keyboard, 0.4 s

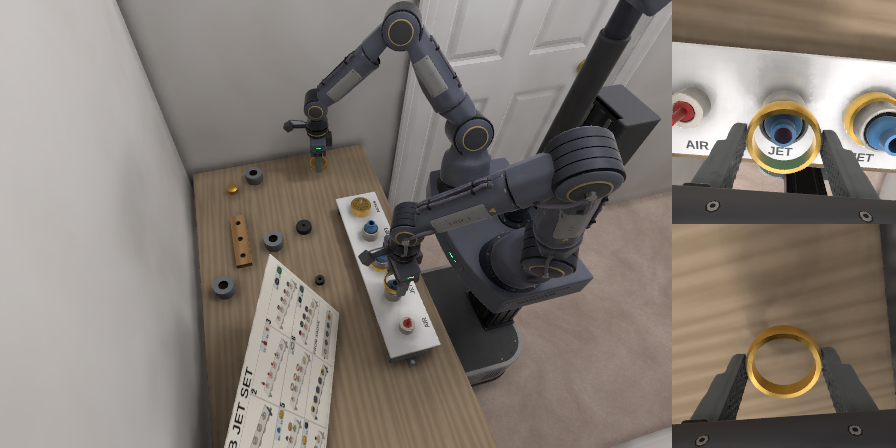R -54 940 977, 0 100 0, -8 0 100, 58. L 149 863 491, 1 100 0, -25 0 97, 58. Base. Camera 1812, 0 79 61, 100 0 0

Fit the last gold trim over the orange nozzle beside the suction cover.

R> d35 r50 s70 q2 x10 L> f20 x10
